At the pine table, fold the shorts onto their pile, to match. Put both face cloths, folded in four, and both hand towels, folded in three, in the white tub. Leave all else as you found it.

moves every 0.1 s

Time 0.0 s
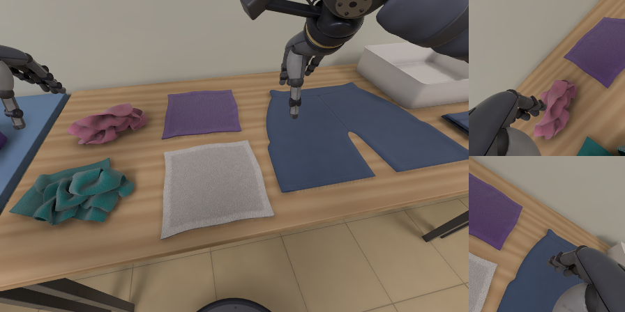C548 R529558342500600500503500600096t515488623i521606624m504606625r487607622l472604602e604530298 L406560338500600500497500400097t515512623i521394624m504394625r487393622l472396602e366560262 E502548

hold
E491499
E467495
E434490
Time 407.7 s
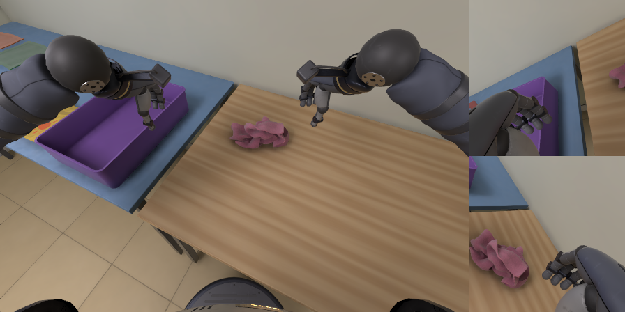C553 R548586349499600505489495599055t514512624i521581625m504582625r487582622l472585610e619569289 L453587348500600505495505400056t515488625i521419626m504418626r487418622l473415609e382567288 E500553

B518498438
B516499443
B514499448
L499499499 B513499452
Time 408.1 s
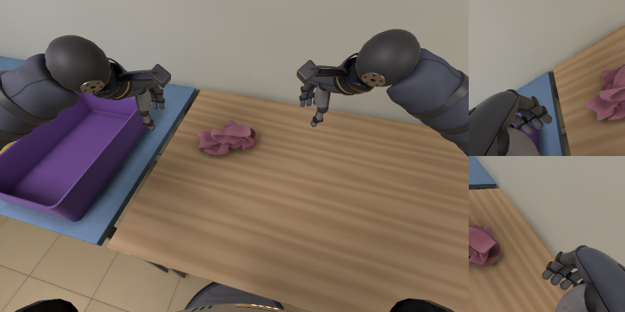C553 R548587349499600505489495599055t514512624i521581625m504582625r487582622l472585610e619569289 L453587347500600505495505400056t515488625i521419626m504418626r487418622l473415609e382567288 E500553

R499499499 B511499457
B510499464
L499500499 B508499470
B506499476
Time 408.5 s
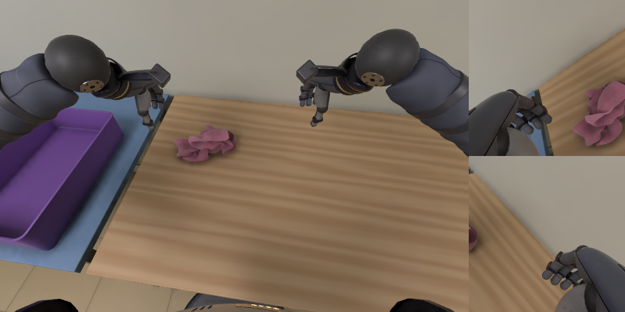C553 R548586350499600505489495599055t514512624i521581625m504582625r487582622l472585610e618569290 L452587348500600505495505400056t515488625i521419626m504418626r487418622l473415609e382567288 E500553

B504499483
R499499499 L499499498 B503499490
L499500499
hold
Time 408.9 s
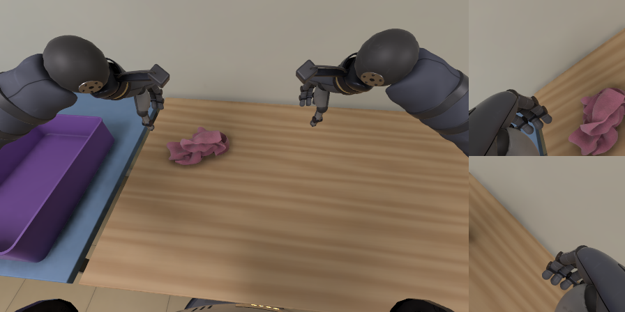C553 R547586350499600505489495599055t514512624i521581625m504582625r487582622l472585610e618569290 L452587347500600505495505400056t515488625i521419626m504418626r487418622l473415609e381567288 E500553

R499500500 L499500500
hold
hold
R499501500m500499500r500499500l500499500 B500500500
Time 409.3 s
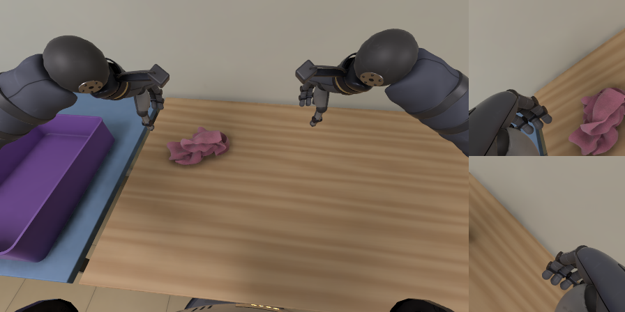C553 R547586350499600505489495599055t514512624i521581625m504582625r487582622l472585610e618569290 L452587347500600505495505400056t515488625i521419626m504418626r487418622l473415609e381567288 E500553

R493504499503499501500
R485508497506498501500t501501500m500500501r500498500l500498500
R478513495509497501500t501506500i500497500m500499500
R473516495512497502500t500503501m500497500r500497500
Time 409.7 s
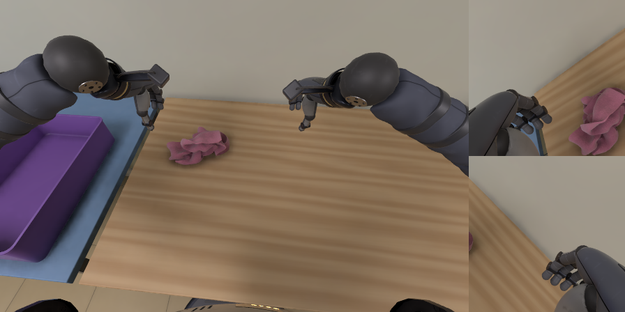C553 R540591349498599515486485598050t515515624i521580625m504581625r487581622l472583610e617573290 L452587347500600505495505400056t515488625i521419626m504418626r487418622l473415609e382567288 E500553

R470519495513496503500t500505500m500498499l500498500
R470519496513496503500t500501500i500497500m500497500r500497500
R471519497513496503500t500503500i500498500m500499500l500497500
R471519498513496502500t500507499i500496500m500498500r500497500l500497500
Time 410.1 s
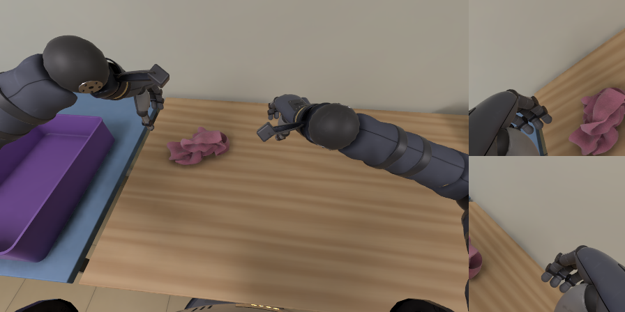C553 R527599348492594534481465592044t515518624i521577625m504578625r487577622l472580610e612582291 L452587347500600505495505400056t515488625i521419626m504418626r487418622l473415609e382567288 E500553

R472520500512496502500t500501500i500500501m500499500
R473520501512497503500t500505499i500497500m500497500r500498500l500497500e487522498
R474521503513497503500t500498500i500498500m500497500l500498500e487522497
R474522504512497503500t500502500m500499500r500498500l500498500
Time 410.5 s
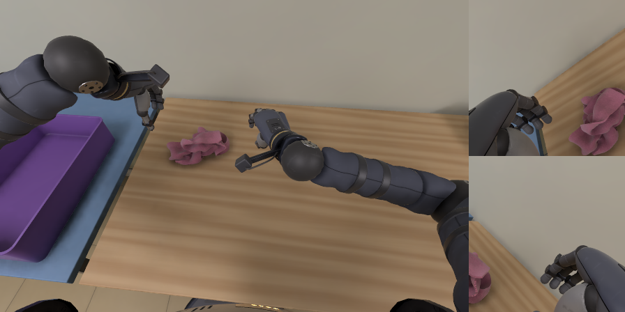C553 R515607350487586550479449583038t515522624i521574625m504575625r487575622l472577610e606592290 L452587347500600505495505400056t515488625i521419626m504418626r487418622l473415609e382567288 E500553

R474523506511497503500t500506500i500496500m500499500
R474523507511497503500t500500501i500499500r500498500l500498500
R474525507511497503500t500504500i500497500m500497500
R474526506511498504500t500497500i500500501m500497500r500498500e481522494
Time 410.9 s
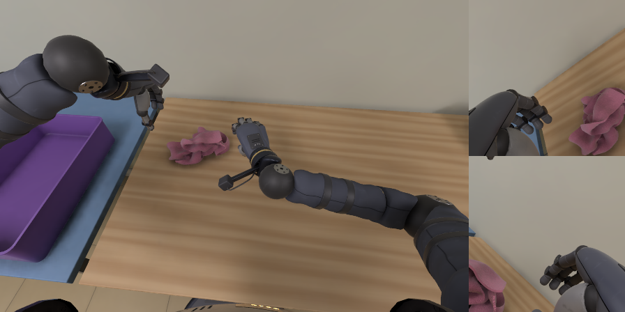C553 R503617353481576562478435573033t515525624i521571625m504573625r487573622l472575610e598603288 L452587347500600505495505400056t515488625i521419626m504418626r487418622l473415609e382567288 E500553

R475525506511498504500t500498500i500500501
R475524506511497503500t500498500i500499500m500498500l500499500
R475523507510497503500i500499499
R476521507510498503500t500499500i500499499m500501500r500499500l500498500
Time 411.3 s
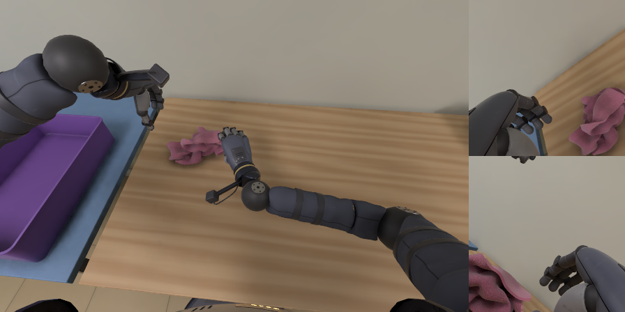C553 R492627356475565572479424561033t515523624i521570625m504571625r487572622l472574610e589611285 L452587347500600505495505400056t515488625i521419626m504418626r487418622l473415609e382567288 E500553

R479517510508498503500t500501500m500499500
R483513513506499502500e481505504
R489508517t500501500
R494504516
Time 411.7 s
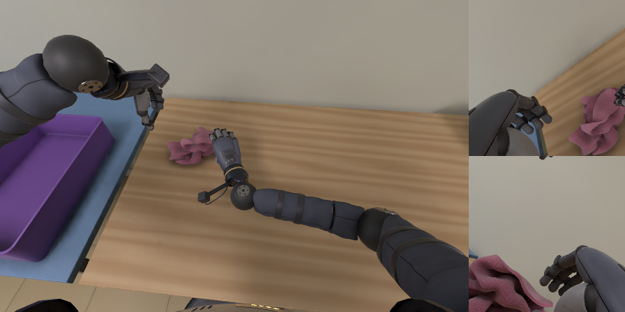C553 R485632363473559576480419555032t515523624i521570625m504570625r487571622l472573610e581615286 L452587347500600505495505400056t515488625i521419626m504418626r487418622l473415609e382567288 E500553

R498501510
hold
R501500500
hold
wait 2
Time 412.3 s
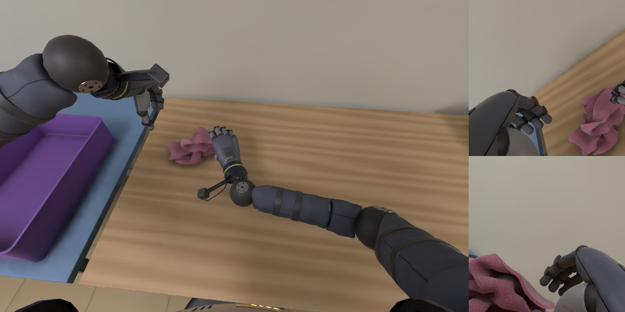C553 R485632364473559576480419555032t515523624i521570625m504570625r487571622l472573610e579614287 L452587347500600505495505400056t515488625i521419626m504418626r487418622l473415609e382567288 E500553

R499500502
R498500505501499500500
R497500508
R496500510
